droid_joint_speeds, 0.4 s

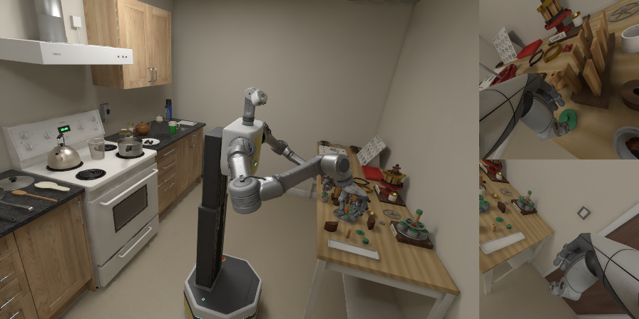R joints 37 84 -20 123 79 -72 31, 588 -388 1243, 0 0 -100, 96 30 0, 33, tips 15 26 134, 25 75 135, 7 75 135, -11 43 71. L joints 17 60 -37 95 21 -68 85, 604 536 889, 0 0 -100, -71 -71 0, 32, tips 15 -26 134, 25 -75 135, 6 -75 135, -11 -43 71. Torso joints 854. Base. Camera 360 -1341 1772, -22 90 -37, 96 27 9

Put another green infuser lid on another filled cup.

[0.00, 0.00, 0.00, 0.00, 0.00, 0.00, 0.00, 0.69, 0.000, 0.000, 0.000, 0.000, 0.000, 0.000, 0.000, 0.000, 0.000, 0.000, 0.000, 0.000, -0.02, -0.07, -0.02, -0.13, -0.06, 0.10, 0.00, 0.81, 0.001, -0.013, 0.002, 0.000, 0.018, 0.000, 0.000, 0.017, 0.002, 0.000, 0.000, 0.000, 0.000, 0.000, 0.000, 0.000]
